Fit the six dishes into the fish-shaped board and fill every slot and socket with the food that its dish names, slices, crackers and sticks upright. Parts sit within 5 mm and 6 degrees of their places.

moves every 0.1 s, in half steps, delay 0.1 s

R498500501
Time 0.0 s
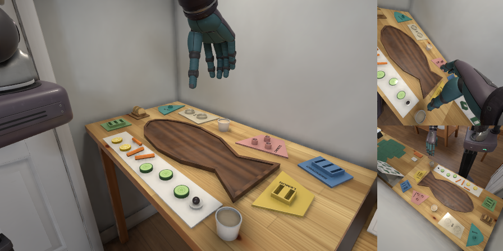C524 R509522362500600500548500588096t515488623i521606624m504606625r487607622l472604602e432414334

hold
Ri501500500r500489501l500498501
Ri502500500m501500500r500458494l502476507
R499498498i502500500m502500500r502437467l506446496
Rm502500500r503449447l507439468
Rr502476456l505461455
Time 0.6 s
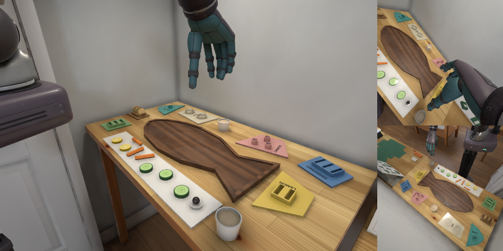C524 R509522362500600500548500588096t515488623i522605624m504606625r487577620l473589608e432414334

Rr501496479l501489465
Rl500501484
R498500501t500501500i501499500m500499500r500501495
R493504515500498500500t500512501i500486501m500488500r500501496l501500497
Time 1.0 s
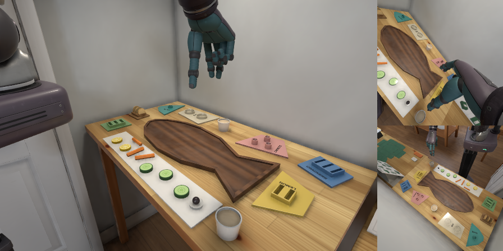C524 R510522362500600500548500588096t515488623i523606624m506606625r490539570l478539563e432414334

R481508536500496500500
R468516565500492500500t500507501i500494500m500489500
R457520588500490500500t500505500i500498500l500500499
R450524603500488500500t500505501i500497500m500498500
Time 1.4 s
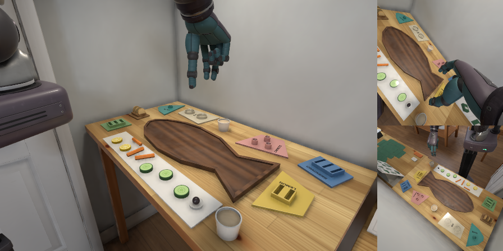C524 R507523367500600500546500589080t515499624i523593625m506594625r490540566l479539560e432414335

R447526608500488500500t500513501i500492501m500496500r500500498l500500498
R447526608500488500500t500504500i500498500m500497500r500500499l500500499
R447526608500488500500t500497499i500502500m501500500r500500501l500500501
R447526608502488499500t500494499m500502500r500500501l500500501
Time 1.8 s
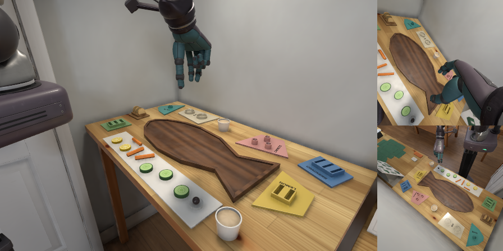C524 R499528386500600500539500592066t515508625i523588626m506590625r490540565l479539559e433414339

R447528608502488499500
R449526607502488499500
R449526607500488500500
R449526607500488500500
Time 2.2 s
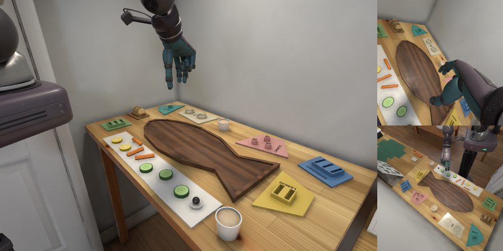C524 R491532402500600500533500594074t515502624i523591626m506592625r490540566l478539560e438415342

R451524605500490500500
R455522593502490499500
R461518576502492499500
R475512549502494499500
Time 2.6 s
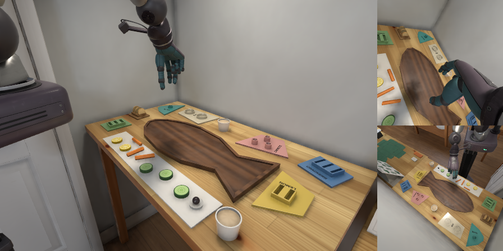C524 R481537423500600500526501597074t515502624i523591626m506592625r490540566l478539560e445418350

R485504524
hold
hold
hold
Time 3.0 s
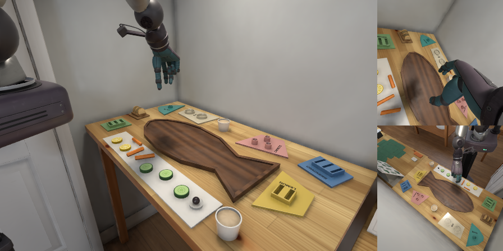C524 R478539430500600500524500597074t515502624i523591626m506592625r490540566l478539560e447419353

hold
hold
hold
R499498496
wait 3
B501500499
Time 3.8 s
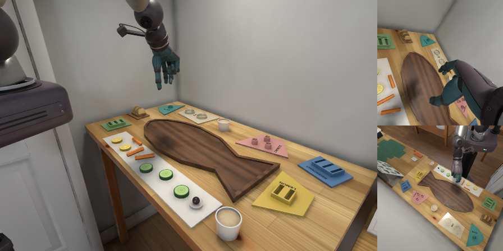C524 R478539429500600500524500597074t515502624i523591626m506592625r490540566l478539560e447419353

B506497490
B515493474
B525487456
B533483443
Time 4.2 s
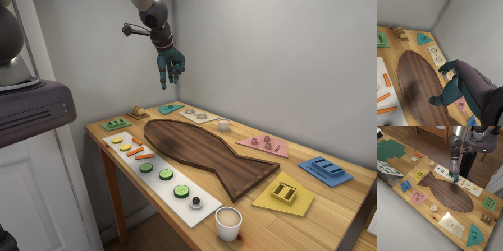C524 R485538428500600500528500596074t515502624i523591626m506592625r490540566l478539560e450419353

B539480435
B540479432
B538479434
B534482441
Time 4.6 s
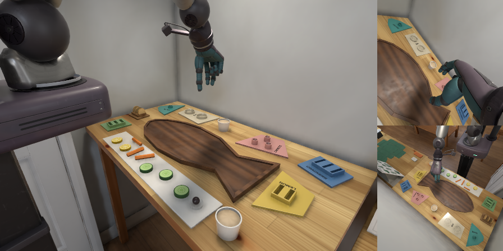C524 R518539420500600500546500589074t515502624i523591626m506592625r490540566l478539560e467419352

B528486452
B519491466
B508496484
hold
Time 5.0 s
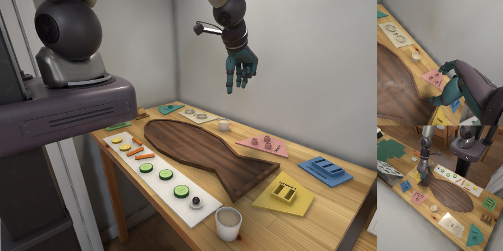C524 R538539410500600500557500582074t515502624i523591626m506592625r490540566l478539560e480419350

hold
hold
hold
hold
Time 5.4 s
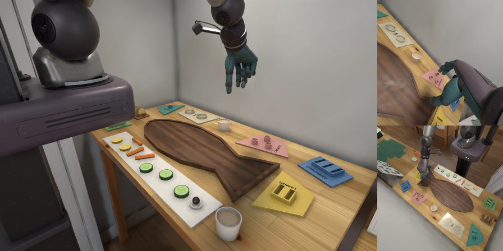C524 R537538410500600500557500582074t515502624i523591626m506592625r490540566l478539560e481419349

hold
hold
R502508489500510500500t500504500i500497500m500497500
R509518478500520500500t500505500i500496500m500495500
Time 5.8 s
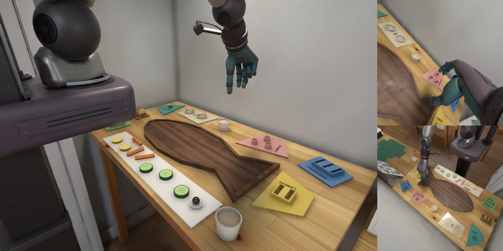C524 R538539410500600500557500582074t515502624i523591626m506592625r490540566l478539560e481419350

R516530462500536500500t500504500i500496500
R524540449500546500500t500509500i500496500m500496500r500500499l500500499
R529552434500560500500t500501500i500501500m500499500r500501500l501500500
R534560424500568500500t500499500i501500500
